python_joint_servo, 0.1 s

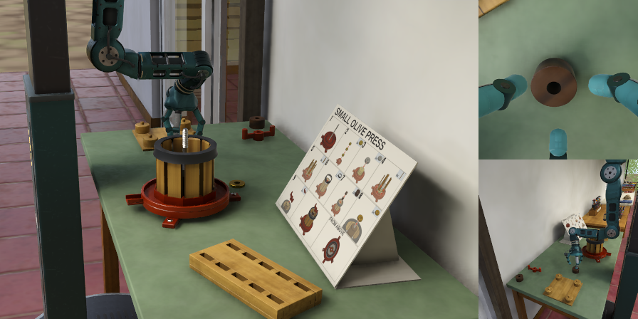R joints -1 -14 101 35 -107 63, 256 63 70, 0 0 -100, 53 -85 0, 66, tips 0 -41 152, 35 20 153, -36 21 153. Torso joints 834. Base. Camera -247 -1801 723, 32 88 -35, 94 -34 3
arm.servo_j([-0.013, -0.237, 1.759, 0.614, -1.871, 1.105])
arm.gripper.move(0.066)
arm.move_thumb(0.000, -0.041, 0.152)
arm.move_index(0.035, 0.020, 0.153)
arm.move_middle(-0.036, 0.021, 0.153)
torso.move(0.834)
base.move(0.000, 0.000, 0.000)

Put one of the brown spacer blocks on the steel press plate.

arm.servo_j([-0.019, -0.238, 1.693, 0.609, -1.811, 1.072])
arm.move_index(0.035, 0.021, 0.153)
